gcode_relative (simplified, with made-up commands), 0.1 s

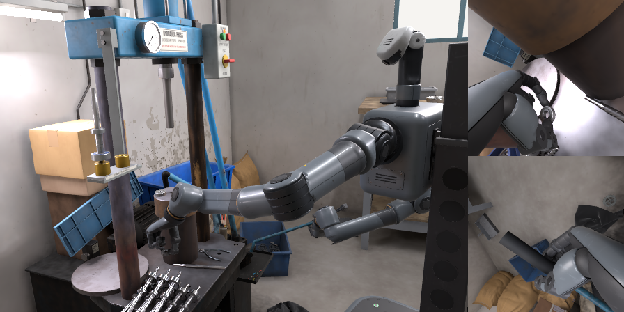R 431 -154 513, 79 -61 0, -12 -16 -98, 17, tips 17 30 124, 25 63 125, 6 64 125, -14 64 121. L 562 530 605, -7 10 -99, -98 -20 4, 12, tips 17 -26 107, 26 -64 109, 6 -44 67, -13 -42 60. Base. Camera -315 1150 1168, 66 -71 -24, -74 -67 -4

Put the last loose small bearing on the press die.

T1 G91 G1 X0.0 Y0.0 Z0.0 A0.0 B0.0 C0.0 S17.1
T2 G91 G1 X-1.0 Y-0.7 Z23.3 A0.9 B-0.3 C0.4 S7.7
T2 M100 (thumb) 0.8 -1.0 0.0
T2 M100 (index) -0.1 1.5 0.0
T2 M100 (ring) 0.0 0.0 -1.2
